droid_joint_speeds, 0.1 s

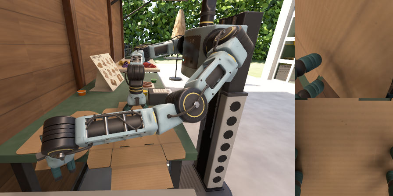R joints 80 -5 -100 80 82 -79 -97, 387 111 794, 0 0 -100, -100 -6 0, 112, tips 19 -65 131, 19 66 131, -19 67 131, -19 -66 131. L joints 44 27 -9 46 66 -73 -71, 651 313 783, 43 -55 -72, -44 57 -69, 48, tips 19 32 115, 19 -32 116, -19 -32 116, -19 32 116. Torso joints 637. Base. Camera 408 702 1122, -11 -93 -35, -99 11 1

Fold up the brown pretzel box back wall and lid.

[0.00, 0.00, 0.00, 0.00, 0.00, 0.00, 0.00, 0.00, -0.010, -0.006, 0.001, 0.000, 0.000, 0.000, 0.000, 0.000, 0.000, 0.000, 0.000, 0.000, -0.50, 0.12, 0.29, 0.85, 0.25, 0.15, -0.27, 0.58, 0.000, 0.000, 0.000, 0.000, 0.000, 0.000, 0.000, 0.000, 0.000, 0.000, 0.000, 0.000, 0.000, 0.000, 0.000, 0.00]
